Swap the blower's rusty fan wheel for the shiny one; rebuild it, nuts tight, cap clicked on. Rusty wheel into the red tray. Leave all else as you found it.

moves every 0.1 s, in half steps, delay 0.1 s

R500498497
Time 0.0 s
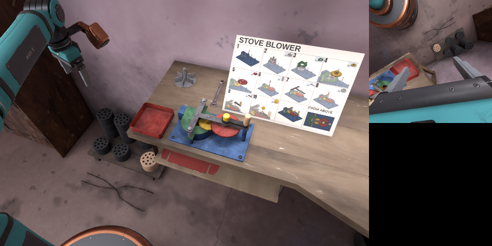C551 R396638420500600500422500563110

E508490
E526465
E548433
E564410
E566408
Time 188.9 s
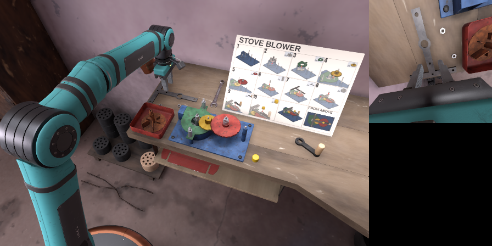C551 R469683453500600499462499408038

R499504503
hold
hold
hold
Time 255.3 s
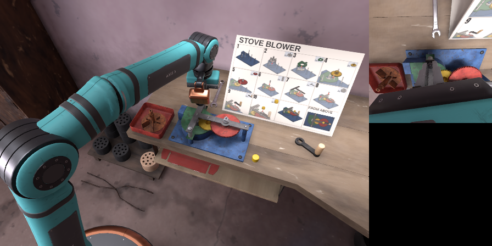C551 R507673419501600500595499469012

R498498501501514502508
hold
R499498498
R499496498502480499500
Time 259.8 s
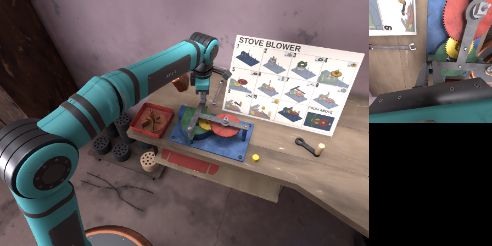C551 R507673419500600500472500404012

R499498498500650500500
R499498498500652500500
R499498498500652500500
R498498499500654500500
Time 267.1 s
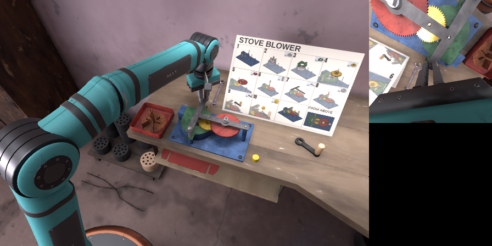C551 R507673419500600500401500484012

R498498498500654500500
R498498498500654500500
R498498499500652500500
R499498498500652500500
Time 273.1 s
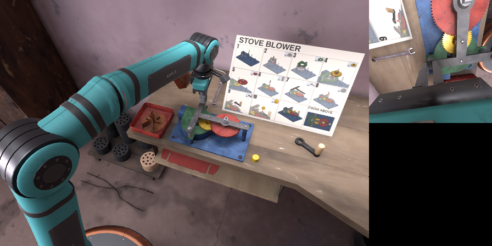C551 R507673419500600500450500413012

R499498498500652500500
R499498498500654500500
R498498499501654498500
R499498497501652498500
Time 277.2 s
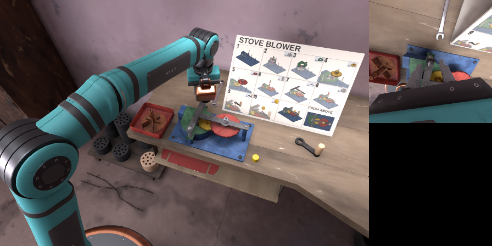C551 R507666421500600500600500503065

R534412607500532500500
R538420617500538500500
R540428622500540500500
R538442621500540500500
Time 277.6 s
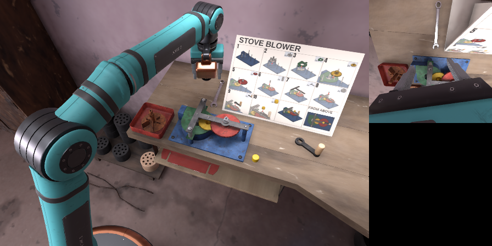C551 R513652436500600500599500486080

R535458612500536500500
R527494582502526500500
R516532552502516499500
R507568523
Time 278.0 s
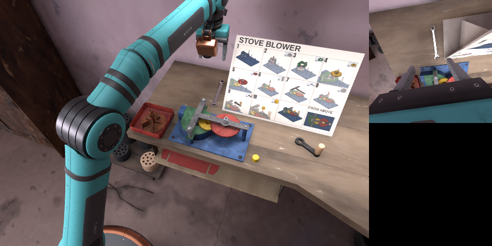C551 R517647451500600499595500470080

R503590508
R501604502
R500608500
R499610498
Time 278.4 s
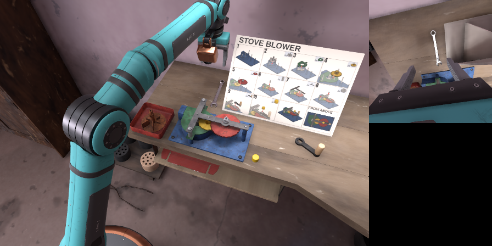C551 R518661455500600500594500466080

R499608498
R499596498
R499580498
R499552498
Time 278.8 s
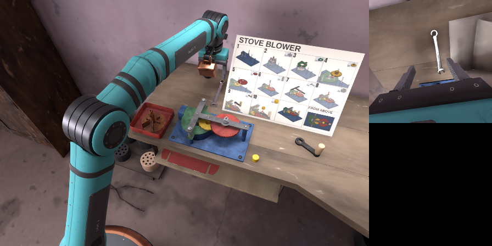C551 R518677455500600500594500467080

hold
hold
hold
hold
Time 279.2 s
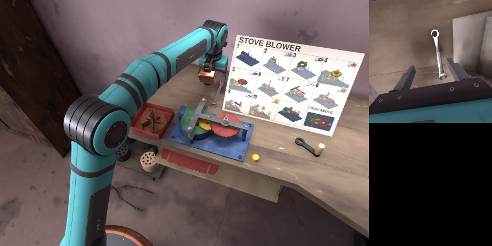C551 R518683455500600500594500467080

R500518500
R500538500
R501556502
R502560499
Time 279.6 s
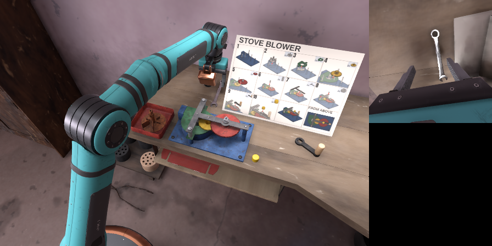C551 R519687455500600500594500467080

R499552498
R499538498
R499522498
hold
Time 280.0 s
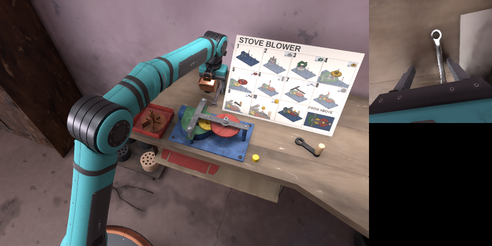C551 R519695455500600500594500467080

hold
R499498498500500500460
R499498498500500500460
R499498498500500500460
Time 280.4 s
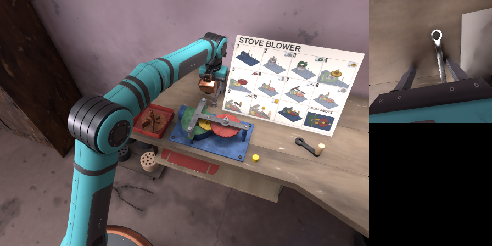C551 R519695455500600500594500467055

R499498498500500500460
R499496498500500500462
hold
hold
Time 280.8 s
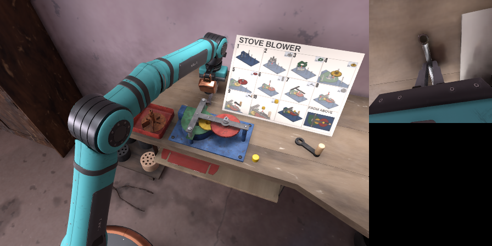C551 R519695455500600500594500466012

hold
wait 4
R499466496
R498434494500496500500
R490394484500482500500
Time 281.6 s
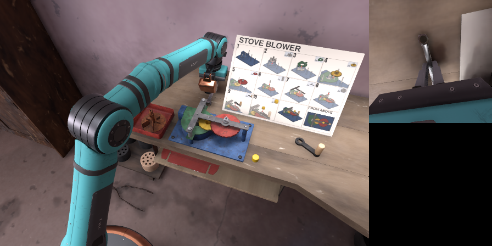C551 R519692455500600500594500467012

R480374473500464500500
R464368455500438500500
R449378435500414500500
R436398421500390500500
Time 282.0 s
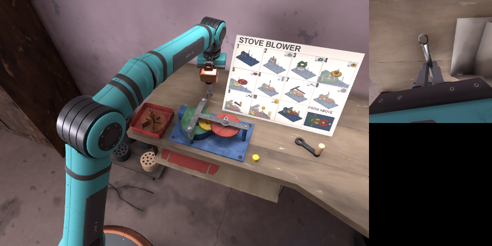C551 R515674450500600500600500493012

R427420409500376500500
R423442404500368500500
R423460403500366500500
R421476401500364500500
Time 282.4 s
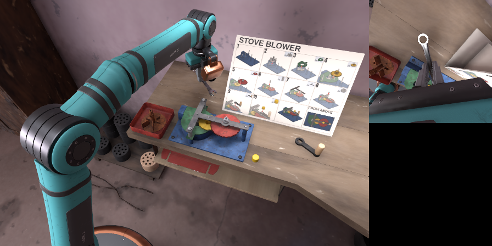C551 R503663436500600501583499556012

R422488401498364499500
R422498400497364500500
R422508403498364501500
R426518406498372501500
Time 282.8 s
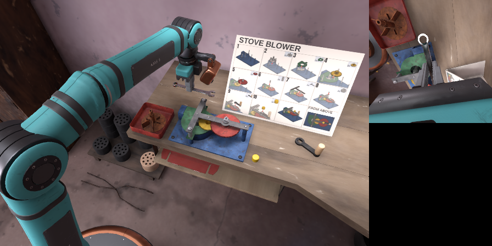C551 R491662421500600500525500597012

R433528416500384500500
R451536437500414500500
R469540461500446500500
R486532481
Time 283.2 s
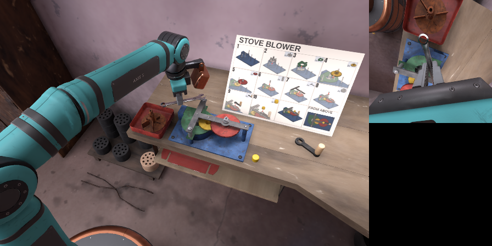C551 R483668410500600500473500596012

hold
hold
hold
hold
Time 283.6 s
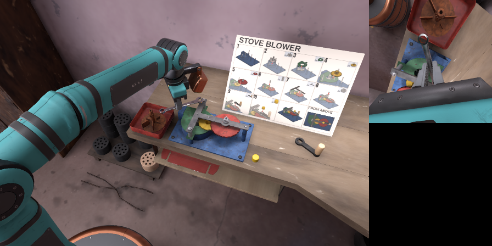C551 R482670409500600500469500595012

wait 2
R503506499
R504514501
R509514503
R515508507
R518502510
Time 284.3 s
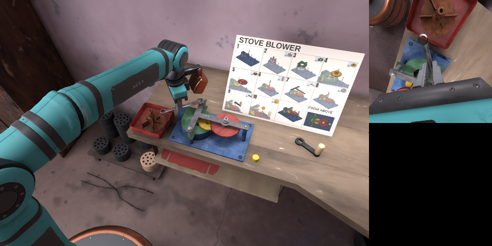C551 R483672410500600500469500595012

R518498514502502501500
R510498520500516500500
R503498528503530499500
R503500539503542497500
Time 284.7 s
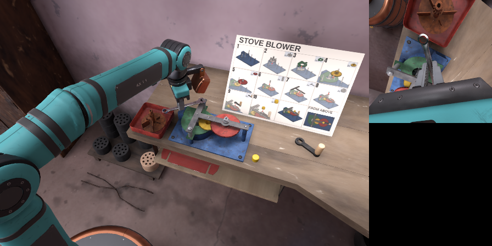C551 R484672411499600499472501596012

R503500542503550497500
R505500544503552496500
R508498545503552496500
R511498545502554496500
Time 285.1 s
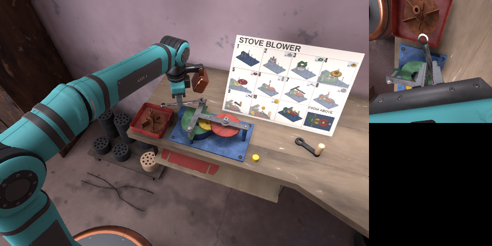C551 R483672417499600499497501600012

R514498544504554496500
R517498543504554496500
R522498541504554497500
R525498540503554497500
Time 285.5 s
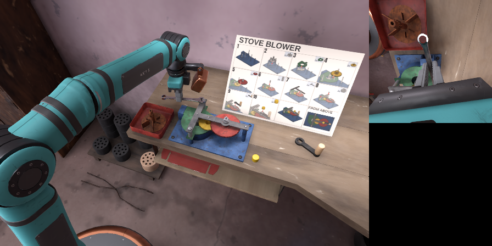C551 R484672424499600499525501597012

R528498540503554497500
R531498538500556496500
R534498535500556496500
R536498533502556495500
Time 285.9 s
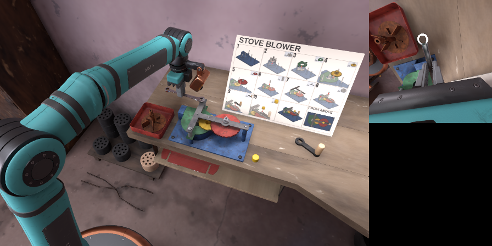C551 R486672430498600499551501586012

R538498530501556494500
R540498527501556494500
R542498525500556494500
R544498522500556494500
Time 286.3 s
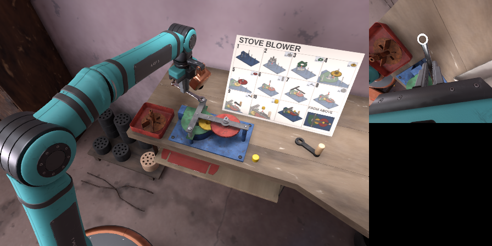C551 R489672434498600500570502571012

R548498518500558494500
R549498515501558496500
R552498513501558496500
R552498509500558496500
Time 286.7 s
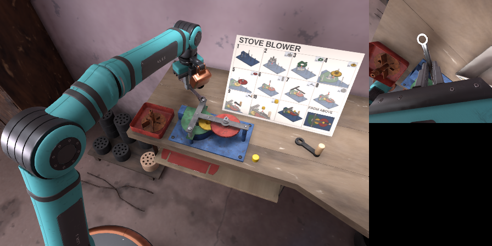C551 R494672439498600500589501546012

R553498506498560495500
R553498502498560495500
R553498498497560495500
R555498495497560495500
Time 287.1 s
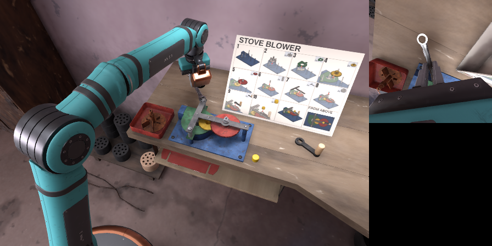C551 R500672442498600501598501520012

R554498491499560496500
R556498488498562496500
R555498484498562496500
R551498480496560496500
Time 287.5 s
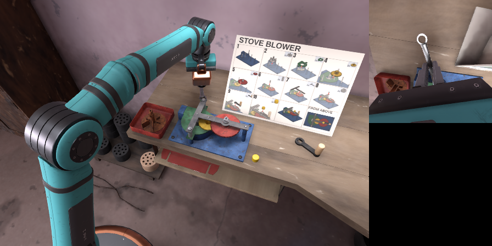C551 R507672442499600502600501492012

R546498477496554496500
R537498477495542497500
hold
hold
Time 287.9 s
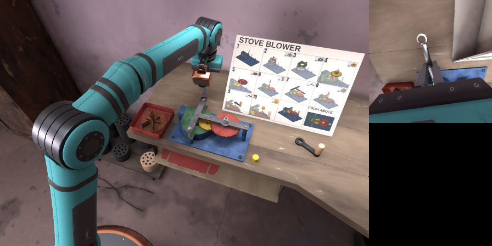C551 R512672442499600502595502470013

hold
hold
hold
R503498484495500497500
R497498486495490497500
